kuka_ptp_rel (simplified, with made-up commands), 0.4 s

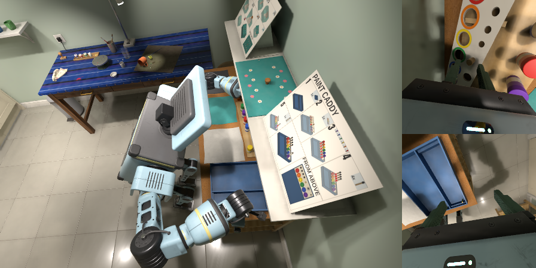R joints 7 131 37 105 126 -84 35, 469 -334 233, 0 0 -100, 0 -100 0, 110. L joints 99 56 -58 100 63 -83 -47, 617 347 63, 43 0 -90, -90 -8 -42, 39. Torso joints 305. Base. Camera 440 -489 1127, -16 52 -84, 99 11 -12

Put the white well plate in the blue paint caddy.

L: PTP_REL {A1 3.13, A2 -5.80, A3 -1.39, A4 -9.98, A5 4.23, A6 -7.03, A7 -4.53}
L: GRIP(34.9)
